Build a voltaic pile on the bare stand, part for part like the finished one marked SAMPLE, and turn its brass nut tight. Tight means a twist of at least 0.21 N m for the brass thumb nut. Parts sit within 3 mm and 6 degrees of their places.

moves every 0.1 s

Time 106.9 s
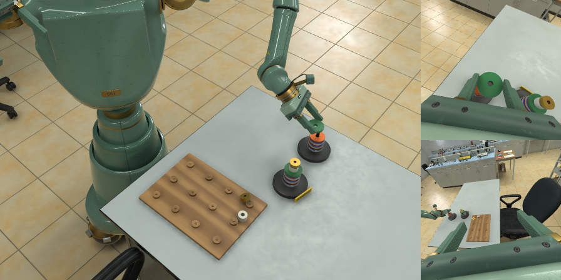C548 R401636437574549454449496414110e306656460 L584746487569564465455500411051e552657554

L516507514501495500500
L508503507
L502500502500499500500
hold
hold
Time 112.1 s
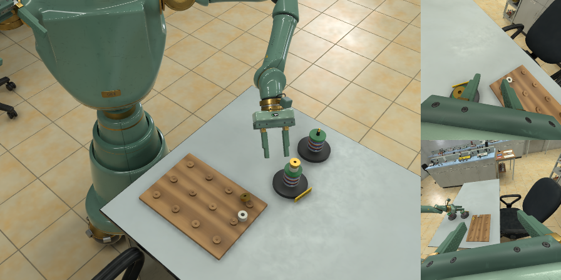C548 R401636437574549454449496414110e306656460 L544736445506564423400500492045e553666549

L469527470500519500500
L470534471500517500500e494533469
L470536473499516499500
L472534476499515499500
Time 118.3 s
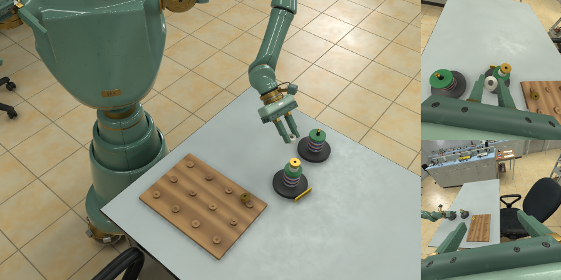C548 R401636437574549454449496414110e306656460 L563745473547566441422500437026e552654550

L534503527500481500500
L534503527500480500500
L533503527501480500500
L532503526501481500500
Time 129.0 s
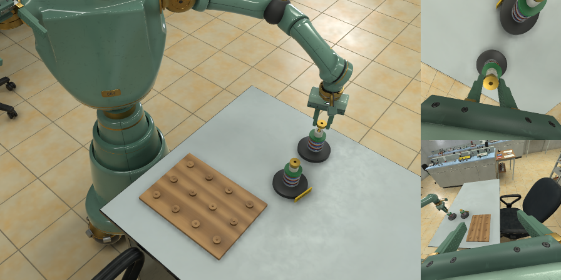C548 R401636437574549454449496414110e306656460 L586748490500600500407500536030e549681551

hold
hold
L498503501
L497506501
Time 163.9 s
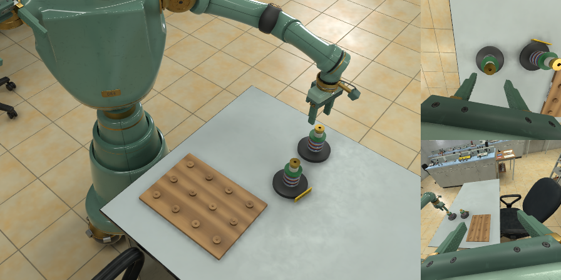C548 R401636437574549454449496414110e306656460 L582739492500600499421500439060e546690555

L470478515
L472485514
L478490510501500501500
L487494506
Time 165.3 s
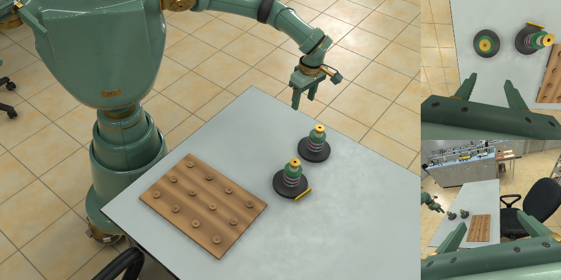C548 R401636437574549454449496414110e306656460 L570732498500600500421500439060e544688564

done
